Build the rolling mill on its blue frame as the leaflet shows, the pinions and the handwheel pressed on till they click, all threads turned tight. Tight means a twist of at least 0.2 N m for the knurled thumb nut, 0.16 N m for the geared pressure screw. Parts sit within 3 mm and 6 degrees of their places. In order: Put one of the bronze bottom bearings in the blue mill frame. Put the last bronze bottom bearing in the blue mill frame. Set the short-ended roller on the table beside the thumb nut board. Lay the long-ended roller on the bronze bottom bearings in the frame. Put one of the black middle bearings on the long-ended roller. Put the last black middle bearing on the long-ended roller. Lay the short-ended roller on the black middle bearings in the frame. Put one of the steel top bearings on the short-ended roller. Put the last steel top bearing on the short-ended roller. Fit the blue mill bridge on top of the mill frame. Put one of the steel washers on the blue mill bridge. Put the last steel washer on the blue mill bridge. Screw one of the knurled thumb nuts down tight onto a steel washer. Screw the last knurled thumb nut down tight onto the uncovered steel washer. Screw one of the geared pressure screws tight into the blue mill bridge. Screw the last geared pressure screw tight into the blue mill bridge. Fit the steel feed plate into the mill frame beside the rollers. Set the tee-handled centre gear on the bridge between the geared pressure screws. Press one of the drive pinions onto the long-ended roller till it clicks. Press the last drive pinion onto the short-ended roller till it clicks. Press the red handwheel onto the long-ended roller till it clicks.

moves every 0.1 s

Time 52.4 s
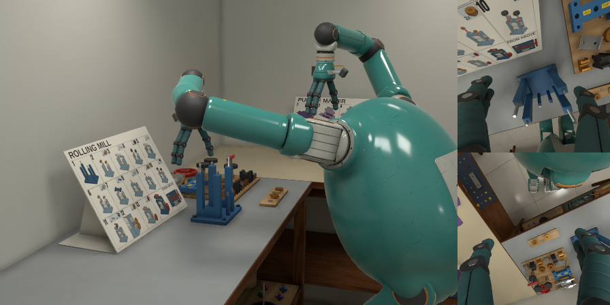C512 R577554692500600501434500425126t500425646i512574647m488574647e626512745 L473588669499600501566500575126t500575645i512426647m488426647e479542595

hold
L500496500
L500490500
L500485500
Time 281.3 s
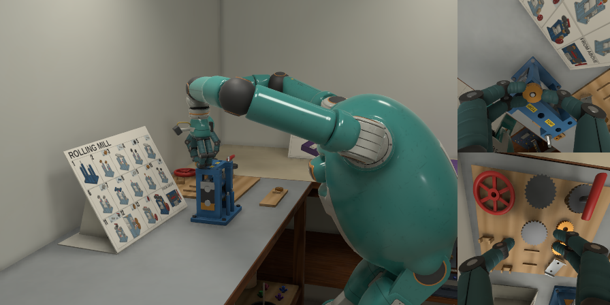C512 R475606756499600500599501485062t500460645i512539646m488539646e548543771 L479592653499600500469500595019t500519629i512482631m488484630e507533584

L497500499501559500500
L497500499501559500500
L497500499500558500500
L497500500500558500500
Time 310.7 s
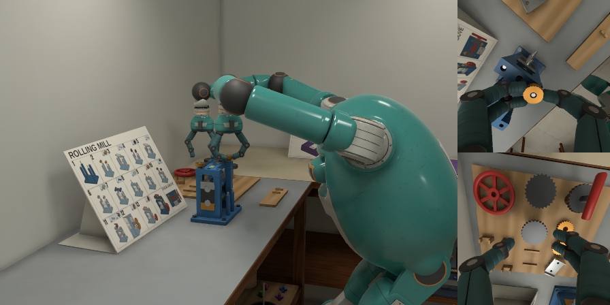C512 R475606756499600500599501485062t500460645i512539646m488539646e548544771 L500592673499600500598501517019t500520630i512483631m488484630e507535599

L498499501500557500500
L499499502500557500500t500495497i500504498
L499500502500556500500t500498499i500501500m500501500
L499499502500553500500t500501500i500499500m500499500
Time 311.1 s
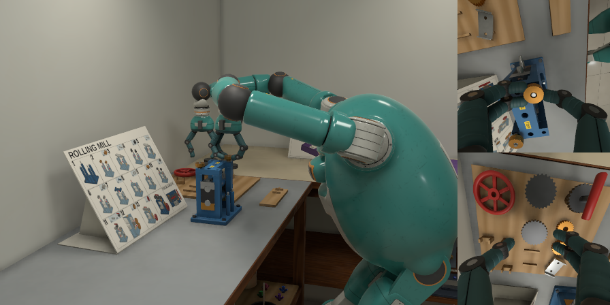C512 R475606756499600500599501485062t500460645i512539646m488539646e548543771 L500592673499600500578501437019t500520630i512483631m488485630e506539598

L500499501500534500500t500502500i500498500m500497500
L500500501500508500500t500503500i500497500m500496500
L500500501499477500500i500496500m500496500
L500500501500453500500i500497500e502491501
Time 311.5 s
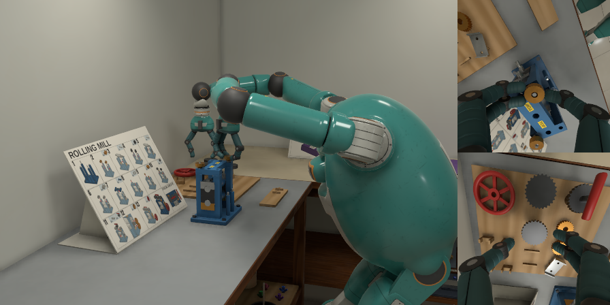C512 R475606756499600500599501485062t500460645i512539646m488539646e548543771 L499592673499600500568501427026t500523630i512480631m488481630e505540599

L500500500500444500500t500501500
L500500499500442500500
L500501500500441500500e504488500
L500500500500442500500
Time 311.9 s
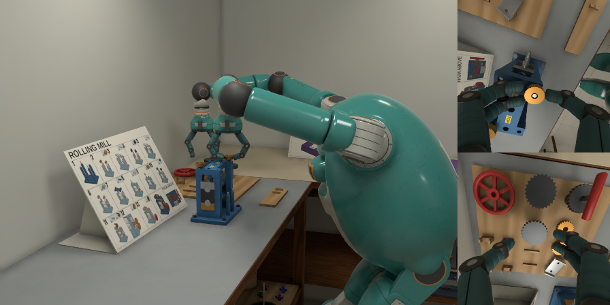C512 R475606756499600500599501485062t500460645i512539646m488539646e548543771 L499592673499600499600501504028t500524630i512478631m488480630e507535599

L500499500500442500500t500499499m500499500
L500500500500442500500
L500500500500441501500
L500500500500441501500m500499501e505488500
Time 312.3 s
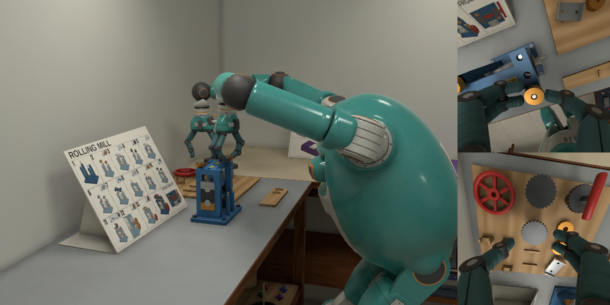C512 R475606756499600500599501485062t500460645i512539646m488539646e548543771 L499592673499600499560501580028t500524629i512478631m488479630e508531599

L501500500500442500500
L500500500500441500500
L499500500500441501500e508484502
L500500500500442501500
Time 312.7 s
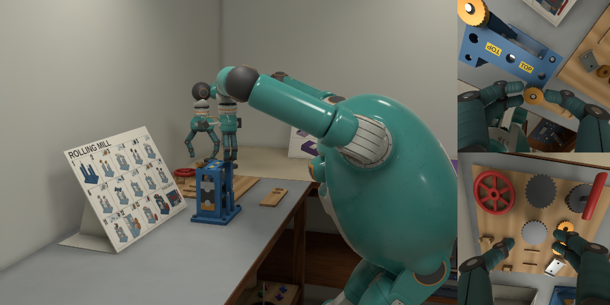C512 R475606756499600500599501485062t500460645i512539646m488539646e548543771 L499592673499600500475500597028t500524629i512478631m488478631e511525600

L501499500500442500500
L500500500500441500500
L499500500500442500500
L500500500500442500500
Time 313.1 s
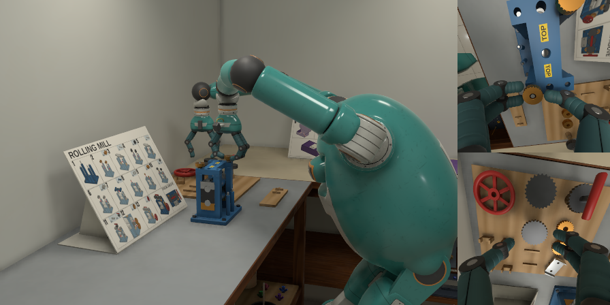C512 R475606756499600500599501485062t500460645i512539646m488539646e548543771 L499592673499600500409499542028t500524629i512478631m488478631e514520601

L500500500500442501500e511484505
L500500500500442501500
L501500500500442500500
L500500500500441500500
